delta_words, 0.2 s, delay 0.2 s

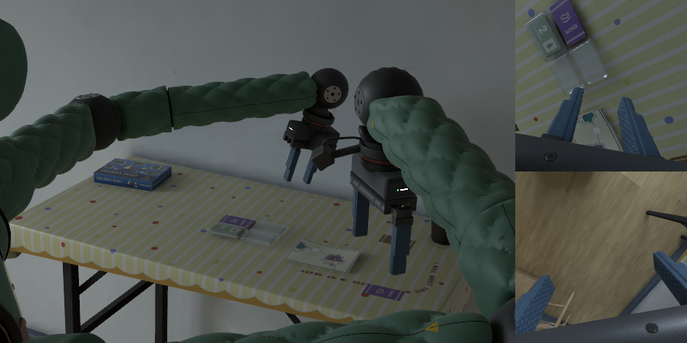R 173 530 1065, 0 100 0, -30 0 95, 110. L 99 707 1761, -28 96 -3, 87 27 41, 39. Camera 839, 0 37 93, 100 -1 0

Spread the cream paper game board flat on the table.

R right 0 L right 47 down 2 near 41 tipnear 3 cw 15 tipleft 5 close 4
